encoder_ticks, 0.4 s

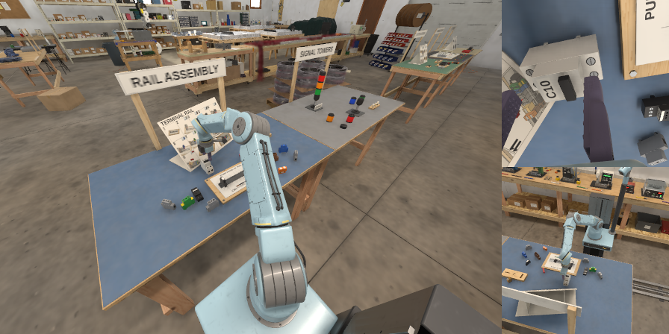R joints 31 54 39 71 -56 79 -103, 678 -125 960, -1 1 -100, -100 -1 1, 58. Torso joints 529. Base. Camera 5 133 1523, 58 -46 -67, -62 -78 0
2402,2667,2497,2852,1412,2945,872,58,529,0,0,2048

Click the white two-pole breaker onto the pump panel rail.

2392,2689,2505,2862,1393,2921,910,58,530,0,0,2048
